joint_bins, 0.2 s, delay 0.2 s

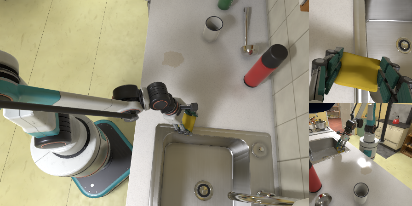R joints 28 6 139 -17 62 -145, 458 -296 965, 30 -44 -85, -85 -53 -2, 71. Torso joints 47. Camera 207 -381 1897, 20 25 -95, 77 -64 0

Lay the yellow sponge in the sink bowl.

145 139 128 129 132 128 151 128
